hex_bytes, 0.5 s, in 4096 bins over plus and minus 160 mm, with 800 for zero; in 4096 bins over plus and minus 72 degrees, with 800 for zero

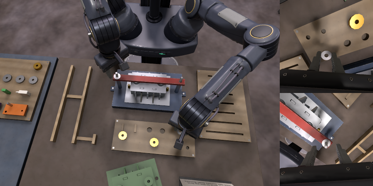R -104 638 378, 0 100 -1, -77 0 -64, 50. L 151 753 168, 0 100 0, -85 1 52, 27. Base. Camera 801, -1 91 40, 100 2 0

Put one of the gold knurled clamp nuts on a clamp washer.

A3597C7D78008008008AB49D9DF4C67FE8015D7FFF800800800
